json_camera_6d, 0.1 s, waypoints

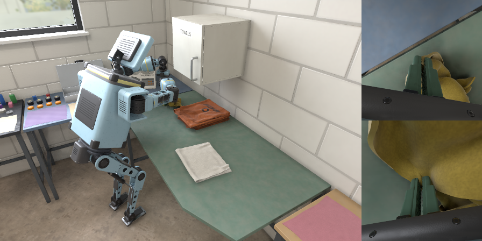R -130 -142 2014, 2 85 53, 88 -27 40, 5. L -149 -340 2100, 3 79 61, 97 13 -22, 4. Base. Camera 950, -1 -85 -52
{"right": {"position": [-0.130, -0.142, 2.014], "rotation": [-0.478, -0.459, 0.749, 0.878, -0.269, 0.395], "gripper": 0.005}, "left": {"position": [-0.149, -0.340, 2.100], "rotation": [0.250, -0.594, 0.765, 0.968, 0.126, -0.218], "gripper": 0.004}, "base": [0.000, 0.000, 0.000]}

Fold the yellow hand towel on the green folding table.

{"right": {"position": [-0.133, -0.152, 1.997], "rotation": [-0.471, -0.456, 0.755, 0.882, -0.259, 0.394], "gripper": 0.007}, "left": {"position": [-0.162, -0.335, 2.095], "rotation": [0.142, -0.603, 0.785, 0.990, 0.066, -0.128], "gripper": 0.002}, "base": [-0.001, 0.000, -0.001]}
